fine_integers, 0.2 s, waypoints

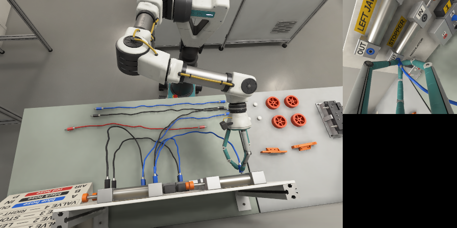R 707 163 223, 86 17 -47, -46 -9 -88, 8, tips 0 -11 197, 7 7 198, -8 7 198. Base. Camera 797 -125 904, -38 3 -93, -6 100 6
70722,16282,22271,-16822,13765,-8267,820,0,-1077,19681,733,720,19754,-792,682,19775,0,0,0

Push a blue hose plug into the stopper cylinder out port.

71989,16371,22400,-16777,13750,-8298,5412,0,1113,18876,-4238,-1514,16461,4213,-1496,16471,2,1,-1
